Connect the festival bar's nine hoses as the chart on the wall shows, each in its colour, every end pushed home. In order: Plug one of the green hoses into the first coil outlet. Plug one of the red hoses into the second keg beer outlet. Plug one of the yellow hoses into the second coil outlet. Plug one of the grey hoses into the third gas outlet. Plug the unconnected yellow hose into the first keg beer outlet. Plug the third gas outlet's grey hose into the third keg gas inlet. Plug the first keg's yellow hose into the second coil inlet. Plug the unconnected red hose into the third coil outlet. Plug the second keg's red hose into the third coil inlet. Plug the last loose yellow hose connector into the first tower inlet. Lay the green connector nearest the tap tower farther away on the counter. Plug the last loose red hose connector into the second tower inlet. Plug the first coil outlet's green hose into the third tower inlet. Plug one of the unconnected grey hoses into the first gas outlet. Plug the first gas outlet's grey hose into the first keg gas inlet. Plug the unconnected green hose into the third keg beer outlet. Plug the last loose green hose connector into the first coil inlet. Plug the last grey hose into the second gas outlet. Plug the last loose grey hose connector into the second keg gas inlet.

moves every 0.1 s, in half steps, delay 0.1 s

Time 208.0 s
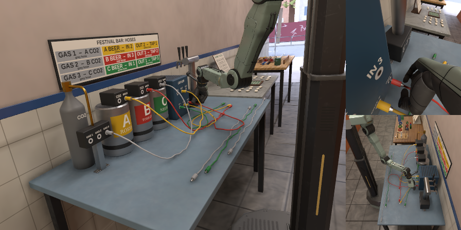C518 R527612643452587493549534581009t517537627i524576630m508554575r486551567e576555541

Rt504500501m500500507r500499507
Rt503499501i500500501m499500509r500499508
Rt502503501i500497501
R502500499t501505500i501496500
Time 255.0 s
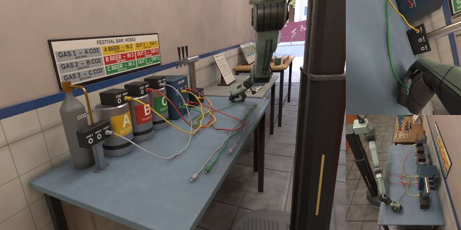C518 R610627686512586549404497529002t522541628i524570630m508555575r487552567e613558572

hold
hold
Rt503520490i504482489
Rt501508496i502492496
R500504500t500499500i500499500
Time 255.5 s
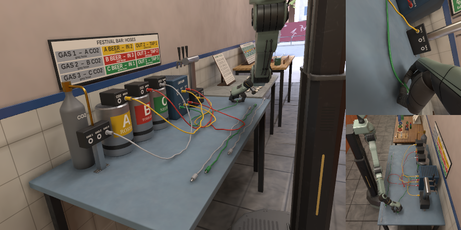C518 R610627686512586549404497529002t522541628i524570630m508555575r487552567e613558572

Ri500501500
Rt500499500
Rt500499500i500502500
Rt500498500i499503500
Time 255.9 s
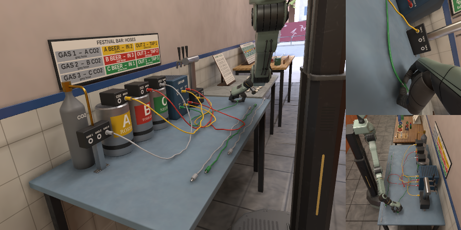C518 R610627686512586549404497529004t522539628i524571630m508555575r487552567e613558572

Rt500496500i499505500
Rt500496500
Rt500496500i499504501
hold
